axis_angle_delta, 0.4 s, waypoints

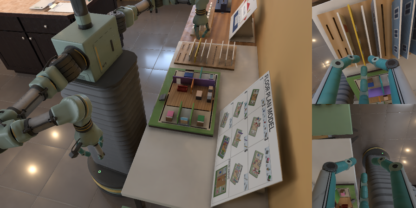R 280 -431 210, 0 0 -100, -91 42 0, 44, tips 0 -30 147, 26 15 147, -26 15 147. L 413 596 166, 3 1 -100, 92 38 3, 23, tips 0 20 147, 17 -10 147, -17 -10 147. Base. Camera 726 -774 928, -32 64 -70, 92 38 -8

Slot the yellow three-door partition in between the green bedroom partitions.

right position: 0.0 0.0 0.0; gripper: 4.4; thumb: 0.0 0.0 0.0; index: 0.0 0.0 0.0; middle: 0.0 0.0 0.0
left position: -1.7 2.8 -7.3; rotation: 0.01 -0.03 -1.00 17.0; gripper: 2.3; thumb: 0.0 0.0 0.0; index: 0.0 0.0 0.0; middle: 0.0 0.0 0.0
base: 0.0 0.0 0.0
